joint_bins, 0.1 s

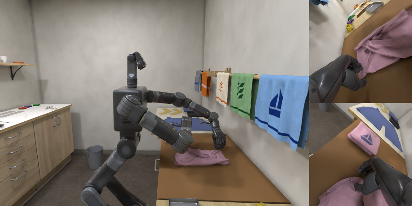R joints 58 7 -80 94 60 -69 -6, 338 127 837, -1 -17 -99, 4 98 -17, 33, tips 15 23 124, 21 71 125, 4 71 125, -13 71 121, -28 74 109. L joints 83 25 -114 50 -31 51 95, 579 138 835, 1 -7 -100, -14 99 -7, 29, tips 15 -25 125, 21 -69 125, 4 -69 125, -13 -69 122, -28 -71 109. Torso joints 322. Base. Camera 209 -1154 1390, -6 98 -18, 100 6 -1

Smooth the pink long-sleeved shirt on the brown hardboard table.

127 128 127 126 127 129 127 89 128 128 128 128 128 128 128 128 128 128 128 128 128 128 128 126 127 128 127 128 127 127 76 128 128 128 128 128 128 128 128 128 128 128 128 128 128 128 128 128 128 128
